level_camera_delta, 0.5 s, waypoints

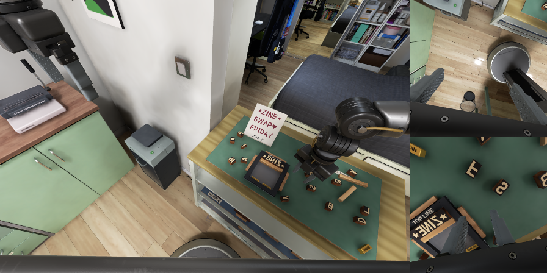R 360 555 273, -1 100 0, 51 0 -86, 38. L -266 180 286, 0 100 0, 85 0 -53, 110. Camera 629, 0 77 64, 100 0 0

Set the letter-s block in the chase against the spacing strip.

R552518473500425500500 L500500500500500500500
